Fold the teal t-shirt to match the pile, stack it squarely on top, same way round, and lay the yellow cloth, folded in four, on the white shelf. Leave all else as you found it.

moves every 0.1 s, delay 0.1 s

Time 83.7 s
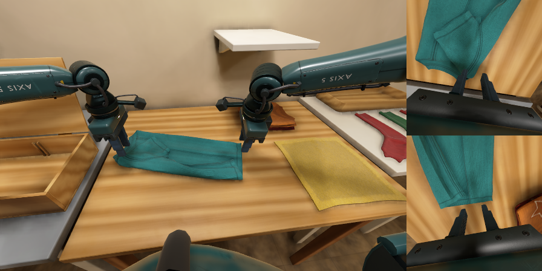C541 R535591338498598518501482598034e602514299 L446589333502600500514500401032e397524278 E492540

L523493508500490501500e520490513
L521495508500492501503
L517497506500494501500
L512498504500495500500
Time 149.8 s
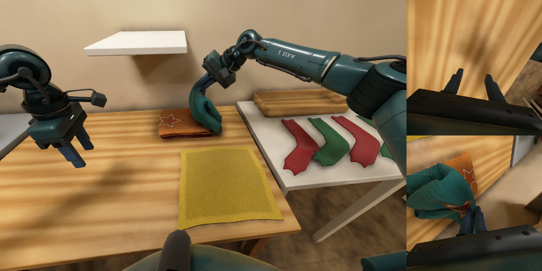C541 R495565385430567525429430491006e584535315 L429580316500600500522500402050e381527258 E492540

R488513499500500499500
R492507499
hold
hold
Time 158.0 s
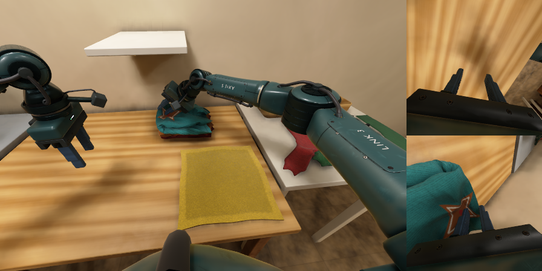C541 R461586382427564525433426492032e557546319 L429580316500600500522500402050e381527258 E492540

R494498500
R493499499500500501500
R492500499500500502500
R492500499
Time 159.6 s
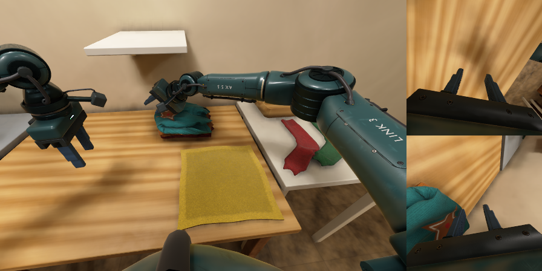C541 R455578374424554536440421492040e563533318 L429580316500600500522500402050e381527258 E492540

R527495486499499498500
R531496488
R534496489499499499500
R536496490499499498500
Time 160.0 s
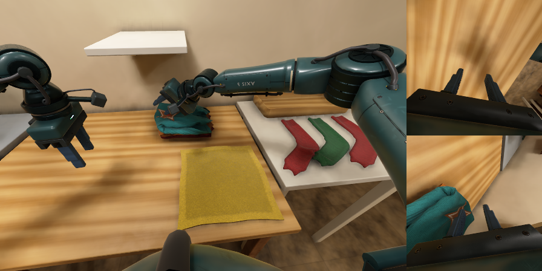C541 R468576369425556535439421492040e577528315 L429580316500600500522500402050e381527258 E492540

R536496490499499498500
R534496490499498498500
R533495490499498497500
R532495490499498495500
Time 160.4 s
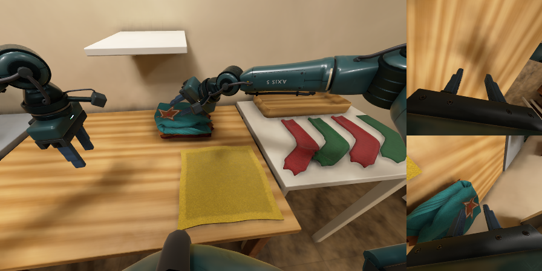C541 R485574364426559533436424492040e591528311 L429580316500600500522500402050e381527258 E492540

R531494490499497493500e521494488
R531493490498496492500
R531493490498496491500
R531492490498496490500
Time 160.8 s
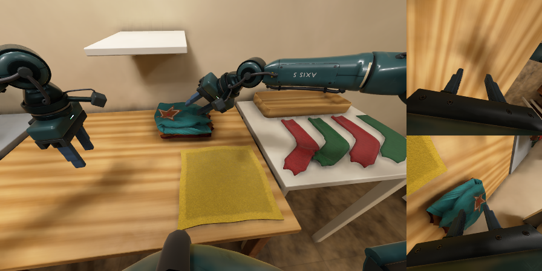C541 R499571360432567528428431490040e600526305 L429580316500600500522500402050e381527258 E492540

R531491491499496490500
R531490491499496491500
R532490491498496491500
R531490491498496491500
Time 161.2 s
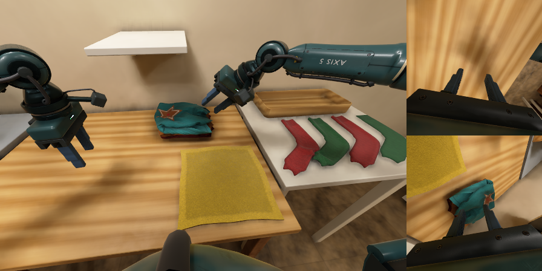C541 R511567357439576524421441487040e607524300 L429580316500600500522500402050e381527258 E492540

R531489492498496490500e509491489
R530489492498496490500e508490489
R528489493498496492500
R523491494499497493500
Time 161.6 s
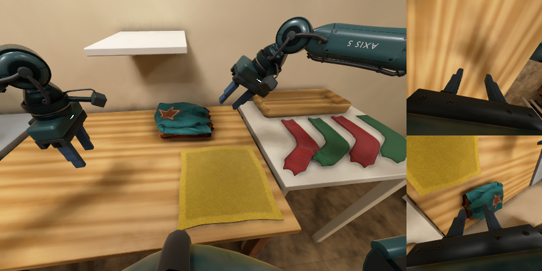C540 R524563353449584519414452483040e611522295 L429580316500600500522500402050e381527258 E492540

R517493497499498495500
R511495498499499496500
hold
hold
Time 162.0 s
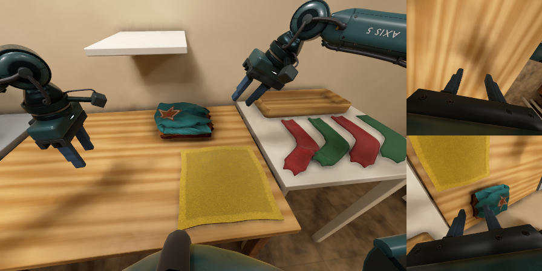C541 R531560352455588516411458481040e612521294 L429580316500600500522500402050e381527258 E492540

hold
R500500500
hold
R500501501499501501500
R499503503497503502500
R498504506494506503500
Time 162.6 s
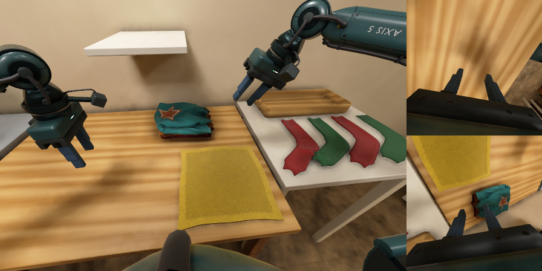C540 R531560352454587516411457483040e612521294 L429580316500600500522500402050e381527258 E492540

R497506507492509504503
R496506508491510505500
R496506509491511505500
R495506509491511505500
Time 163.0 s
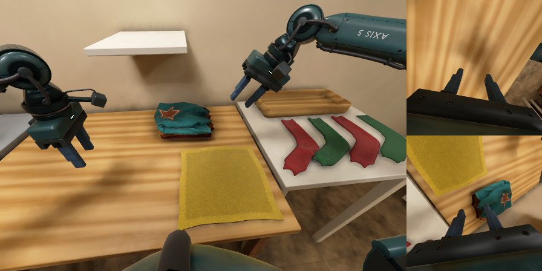C540 R529562356451586511413450500043e610522297 L429580316500600500522500402050e381527258 E492540

R494506508491510505500
R494506509491510505500
R494506509491510505503
R493507508490510505500e492500506
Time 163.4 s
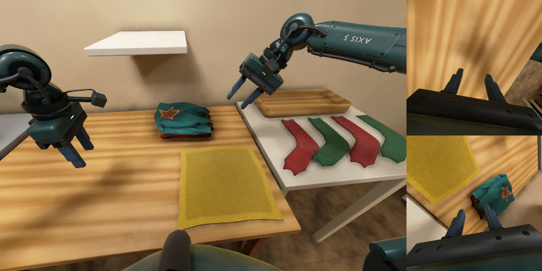C541 R527565359446584508419446521045e607524300 L429580316500600500522500402050e381527258 E492540

R493506509491510505500e492500506
R492505509491511505500
R492506509491511505500
R492507509491510505500
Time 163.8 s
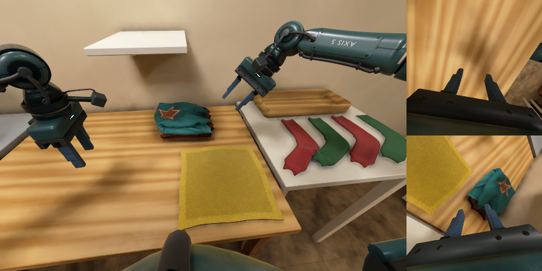C541 R523568364440580504429445543046e603525303 L429580316500600500522500402050e381527258 E492540

R491506509491510505504
R491506509491510504500
R491506509491510504500
R490506509490510504500
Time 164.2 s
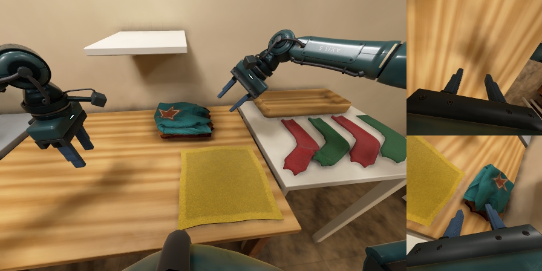C541 R519570367436577503438447559050e600527306 L429580316500600500522500402050e381527258 E492540

R490506508489510503500
R489507508489509502500
R488507508489509501503
R487506509489509502500
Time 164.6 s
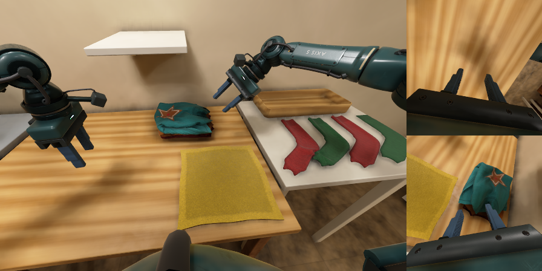C540 R515573371434575499450456575050e594529310 L429580316500600500522500402050e381527258 E492540

R486507508489510502500
R485507508489510502500
R483507508489509501500
R482507508489509501500
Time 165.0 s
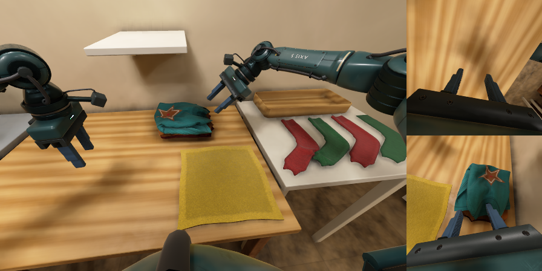C540 R509576374432573496463469588053e586532313 L429580316500600500522500402050e381527258 E492540

R482506508489509502500
R482506509489509502500
R481506509489509502500
R481507507490509501500
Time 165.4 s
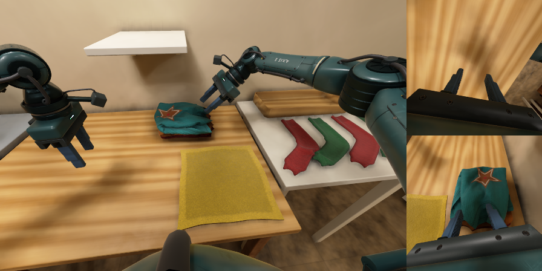C541 R499579378429570493477486596053e576535317 L429580316500600500522500402050e381527258 E492540

R483505507491508501500
R487504506493506501500
R490503504495504501500
R495502502497503501500
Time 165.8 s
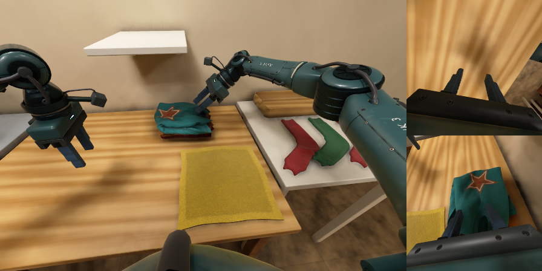C541 R494581380428569492486496599053e568538318 L429580316500600500522500402050e381527258 E492540

hold
hold
R500500500
R500500500500500500503
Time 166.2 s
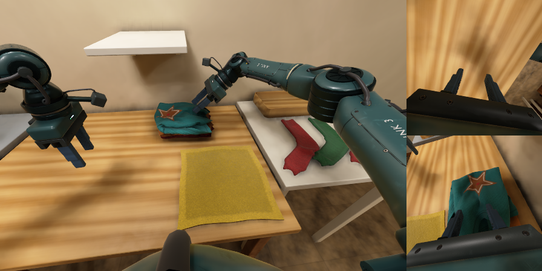C541 R493581380427568492487498599053e568538318 L429580316500600500522500402050e381527258 E492540

hold
R500501500
R500503500
R501504501
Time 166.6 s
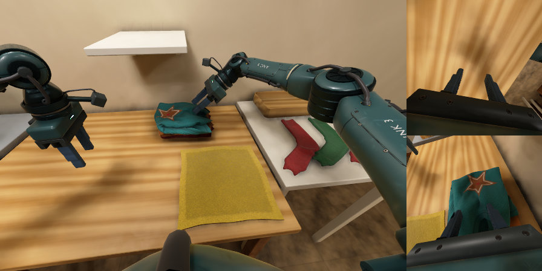C541 R493582380427568492487498599056e568539318 L429580316500600500522500402050e381527258 E492540

R501505501
R501505500
R500505500501500499503
R501504500
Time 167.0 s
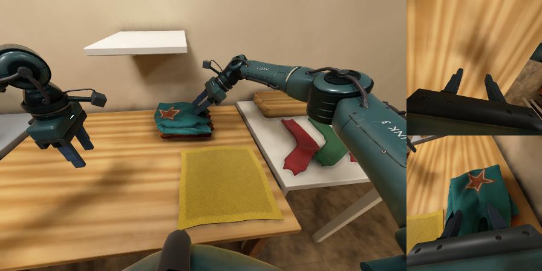C541 R493584381427568492487498599059e568540318 L429580316500600500522500402050e381527258 E492540

R501504500
R501505500
R501505500
R501504500500500500505
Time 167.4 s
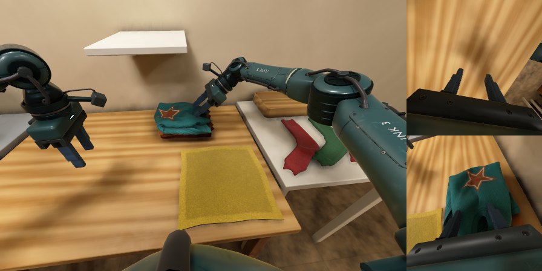C541 R494586381428569492487498599059e568541318 L429580316500600500522500402050e381527258 E492540

R501504501
R500505501500500500503
R500505500
R500505500500500500503
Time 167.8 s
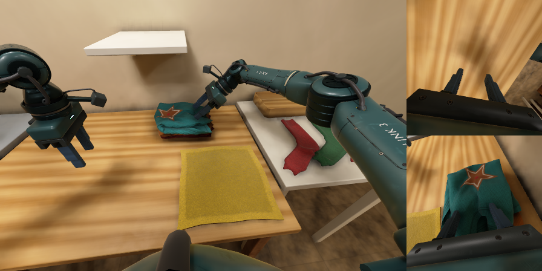C541 R494588381428569492487498599067e568542318 L429580316500600500522500402050e381527258 E492540

R501505500
R500505500500500500503
R500505501
R500505501500500500503
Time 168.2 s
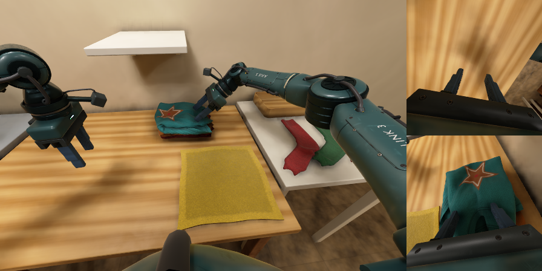C540 R494590381428568492487498599073e568543318 L429580316500600500522500402050e381527258 E492540

R501504501
R501503501500500500506
R500503500
R499503500500500500509
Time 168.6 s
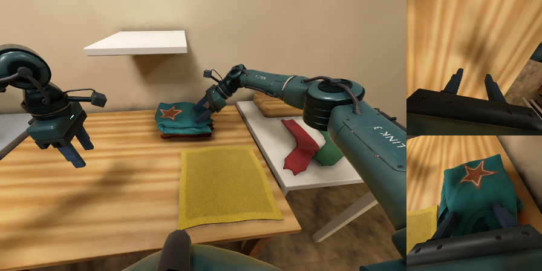C541 R494591381427568492487498599082e567544319 L429580316500600500522500402050e381527258 E492540

R500503501
R500502502500500500509
hold
R499501501500500500507
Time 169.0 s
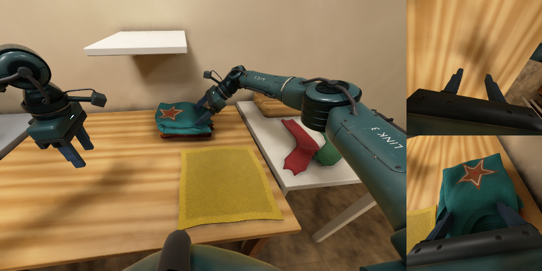C540 R494592382427568492487498599099e566545319 L429580316500600500522500402050e381527258 E492540

R500501502
R500500502500500500503
hold
hold
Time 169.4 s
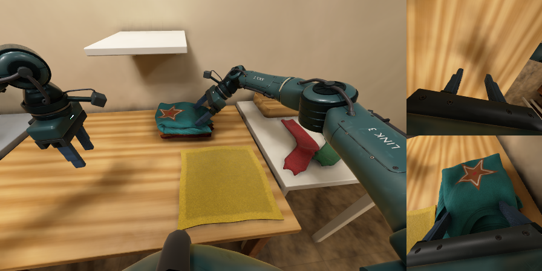C540 R494592382427568492487498599109e565545319 L429580316500600500522500402050e381527258 E492540

R500501501
hold
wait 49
R500495500
R500490500499500500500
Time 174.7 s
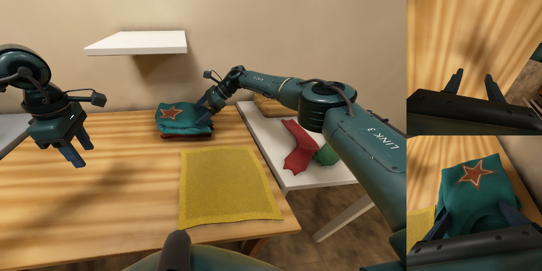C540 R494592383427568492487498599109e565545319 L429580316500600500522500402050e381527258 E492540

R500486500499500501500
R499484500499500501497e499490499
R499487500500500501500
R497492499500500501500
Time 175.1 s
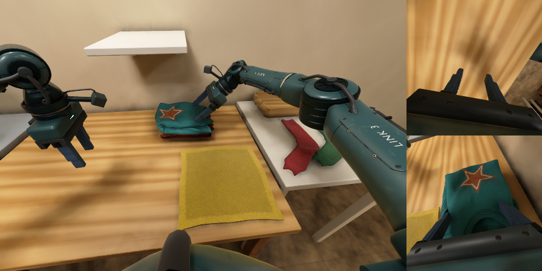C541 R494586383427568492488499599106e565542319 L429580316500600500522500402050e381527258 E492540

R494497499500500501500
R489497499500500502495
R484498498
R481499498501500501496
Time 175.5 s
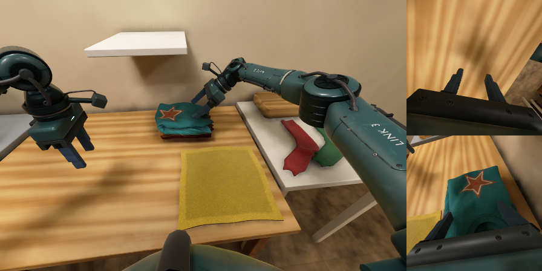C540 R491585382425566492488498599101e563542319 L429580316500600500522500402050e381527258 E492540

R480499498501500501500
R479499498501500501497
R480500498
R482500498500500501500
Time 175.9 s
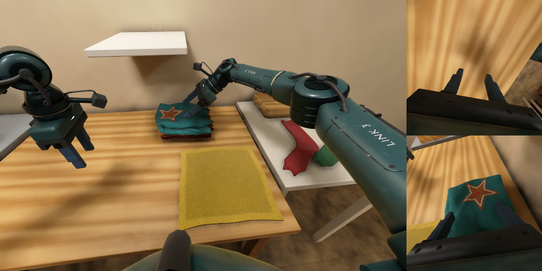C541 R482584381424565492487497599094e557543319 L429580316500600500522500402050e381527258 E492540

R483501499
R483501499501500501497
R484501499
R485501499501500500500
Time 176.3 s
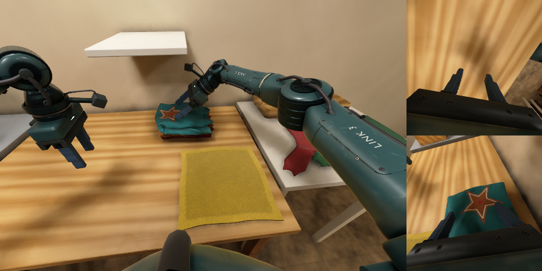C541 R474585380424564493487496599091e552544318 L429580316500600500522500402050e381527258 E492540

R485501499
R487501499
R491502499
R494501500
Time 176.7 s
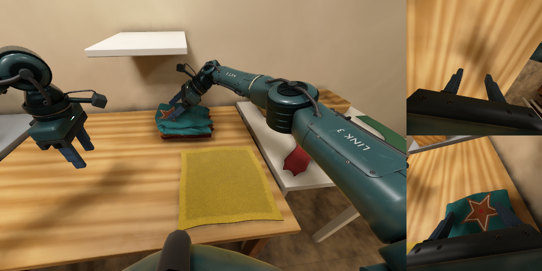C541 R468585380424564493487496599091e546545317 L429580316500600500522500402050e381527258 E492540

R497500501501500500500
R499500500
hold
hold
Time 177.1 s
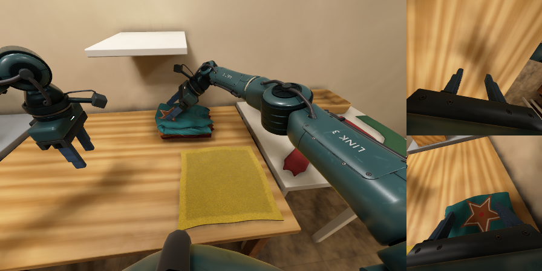C541 R467585380424564493487495599091e545545317 L429580316500600500522500402050e381527258 E492540

hold
hold
R500501500
R499502500
R499503500
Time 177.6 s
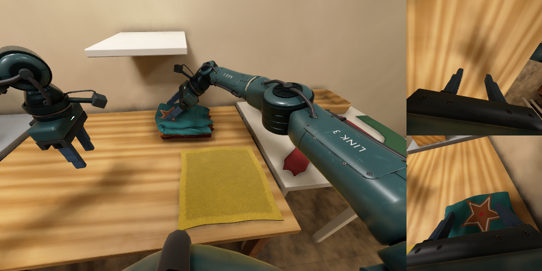C541 R467586380424564494487495599091e545545317 L429580316500600500522500402050e381527258 E492540

R499504500500500500503
R499506500
R499506500500501499503
R499506500
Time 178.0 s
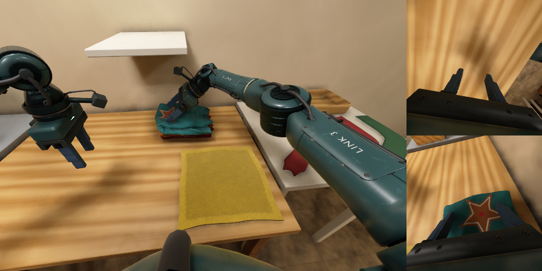C541 R467588380424565494488495599095e544546317 L429580316500600500522500402050e381527258 E492540

R500506500
R499506500
R499506500500500500507
R500506500
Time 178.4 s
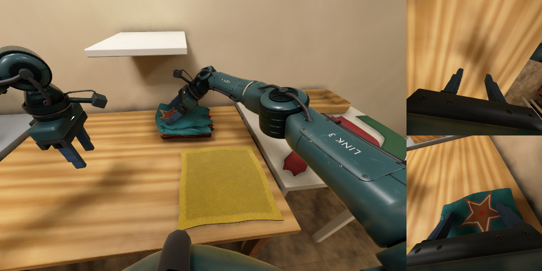C541 R466590380424565494488495599102e544548317 L429580316500600500522500402050e381527258 E492540

R500506500500500499505
R500505500
R500505500500499500503
R500505500
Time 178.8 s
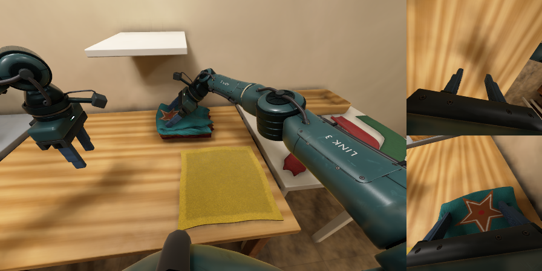C540 R467592380425565494488495599110e542549316 L429580316500600500522500402050e381527259 E492540

R499505499
hold
R500500500
hold
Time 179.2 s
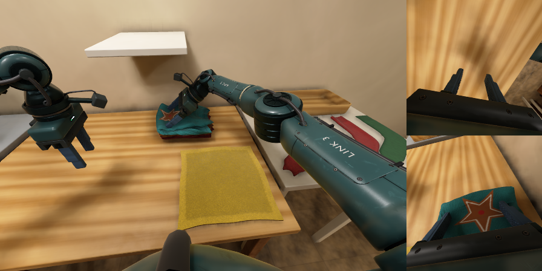C540 R467592380424565493487495599110e542549316 L429580316500600500522500402050e381527258 E492540

hold
hold
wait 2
R500494499
R502486499501500500497
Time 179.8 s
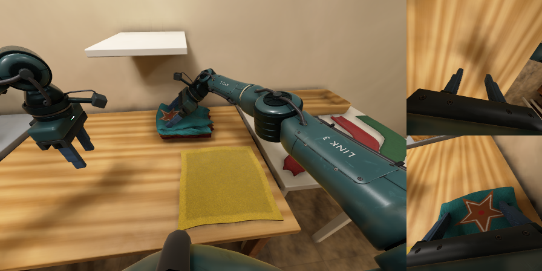C541 R467590379425565493487495599109e543549316 L429580316500600500522500402050e381527258 E492540

R506480499501501501500
R511479498
R519483496
R526489494500500500496
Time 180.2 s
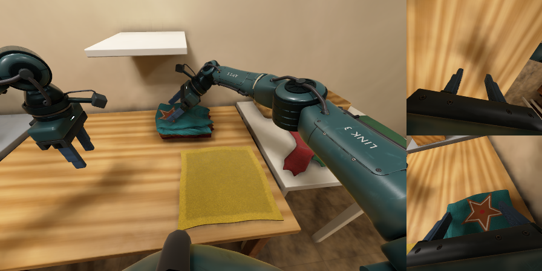C540 R471583378424565495488494599107e554542318 L429580316500600500522500402050e381527258 E492540

R532492493
R534493492500499500496
R534493491
R533492491501500500494
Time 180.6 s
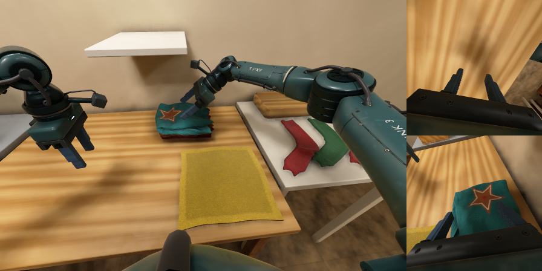C541 R486580375424565494488494599099e572538318 L429580316500600500522500402050e381527258 E492540

R531492491502500499500
R529493490504500498494e532485489
R528492489504500498500e531484487
R528492488504500498493e530489487
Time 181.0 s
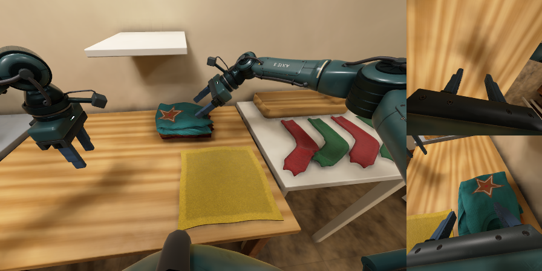C540 R499577371425566498488489599087e587532313 L429580316500600500522500402050e381527258 E492540

R528492488505500497500
R528492487505500497494
R528491486504500497500
R528492486504500497493
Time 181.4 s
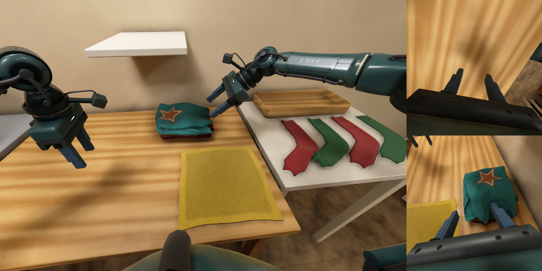C540 R511573366428569504488483598073e599529306 L429581316500600500522500402050e381527258 E492540

R527491485505500498500
R526492484504501498496
R523493485504501498500
R520493487503500498497
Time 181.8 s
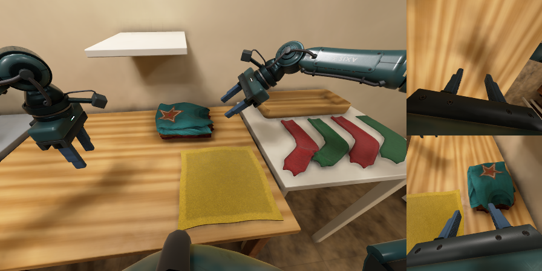C540 R522570359430571509489476596062e611527298 L429580316500600500522500402050e381527258 E492540

R515494490502500498500
R510497493502500499500
R505499496
hold
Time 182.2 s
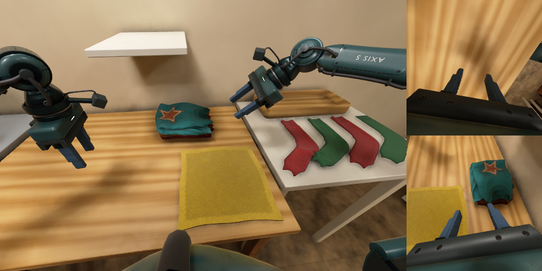C540 R527568356431572512489473596059e615527293 L429580316500600500522500402050e381527258 E492540

hold
hold
R495504498499500499500e496495502
R491508495497500499497
R485512491496500499500
